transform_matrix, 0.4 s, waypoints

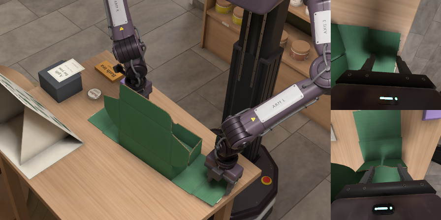R 452 -121 85, -1 0 -100, -100 1 1, 66. L 468 244 24, 0 -5 -100, 1 100 -5, 61. Base. Camera 1365 726 1385, -55 -43 -72, -64 76 3
right matrix: -0.012 -1.000 -0.009 0.452 -1.000 0.012 -0.001 -0.121 0.001 0.009 -1.000 0.085; gripper: 0.066
left matrix: -1.000 0.009 -0.001 0.468 0.009 0.999 -0.053 0.244 0.000 -0.053 -0.999 0.024; gripper: 0.061
base: 0.000 0.000 0.000

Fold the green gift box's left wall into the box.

right matrix: -0.015 -1.000 -0.003 0.448 -1.000 0.015 0.002 -0.121 -0.002 0.003 -1.000 0.075
left matrix: -1.000 0.012 -0.002 0.468 0.012 0.997 -0.071 0.221 0.001 -0.071 -0.998 0.061; gripper: 0.060
